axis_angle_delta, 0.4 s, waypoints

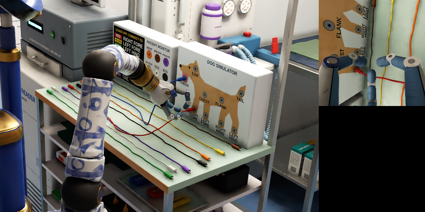R 573 200 87, 66 -32 -68, -57 39 -73, 22, tips 0 -19 132, 16 10 133, -17 9 132. Base. Camera -536 -1068 842, 57 72 -40, 80 -60 5

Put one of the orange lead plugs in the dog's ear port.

position: -3.0 -7.7 0.0; rotation: 0.18 0.21 -0.96 25.6; gripper: 2.2; thumb: 0.0 0.0 0.0; index: 0.0 0.0 0.0; middle: 0.0 0.0 0.0
